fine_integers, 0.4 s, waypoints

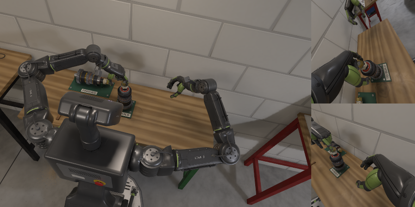R 448 -243 1061, -16 49 -86, 93 36 2, 46, tips 15 17 124, 24 77 125, 6 77 126, -10 41 66, -21 39 60. L 446 44 1020, -2 0 -100, -36 93 1, 39, tips 15 -16 125, 18 -96 125, 6 -43 74, -10 -40 66, -21 -39 59. Base. Camera -280 -214 1895, 60 3 -80, 21 -97 12
44850,-24346,106132,-15112,-22096,-4463,4563,1485,1656,12432,2367,7709,12528,584,7730,12566,-988,4056,6596,-2136,3917,5972,44610,4357,102030,5647,-30734,-89,3885,1454,-1577,12482,1762,-9577,12489,608,-4348,7418,-984,-4001,6585,-2095,-3942,5943,0,0,0

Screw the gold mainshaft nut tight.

44751,-24247,106191,-15091,-22263,-4407,4579,1502,1721,12455,2323,7749,12544,583,7695,12556,-990,4055,6536,-2108,3921,5921,47193,6459,101979,5864,-30696,-206,2540,1457,-1563,12434,1583,-6104,12197,631,-4340,7380,-991,-3991,6578,-2133,-3944,5881,11,10,6
